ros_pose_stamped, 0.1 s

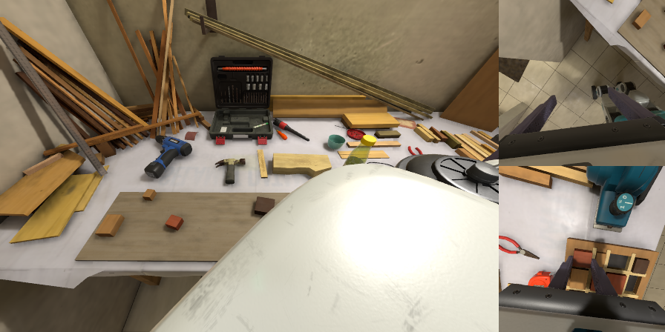R -169 -767 62, 0 0 -100, -68 73 0, 44. L 330 330 225, 0 0 -100, 0 -100 0, 128. Base. Camera 125 -59 461, 48 -51 -71, -73 -68 0
right_pose: {position: {x: -0.1687, y: -0.7667, z: 0.0618}, orientation: {x: -0.367, y: 0.930, z: 0.001, w: 0.002}}
right_gripper: {position: 0.0438}
left_pose: {position: {x: 0.3301, y: 0.3300, z: 0.2254}, orientation: {x: 1.000, y: -0.001, z: 0.002, w: 0.001}}
left_gripper: {position: 0.1280}
base: {forward: 0.0000, left: 0.0000, turn_left: 0.000}

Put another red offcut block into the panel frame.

right_pose: {position: {x: -0.1680, y: -0.7674, z: 0.0578}, orientation: {x: -0.367, y: 0.930, z: 0.001, w: 0.002}}
right_gripper: {position: 0.0338}
left_pose: {position: {x: 0.3302, y: 0.3301, z: 0.2253}, orientation: {x: 1.000, y: -0.001, z: 0.002, w: 0.001}}
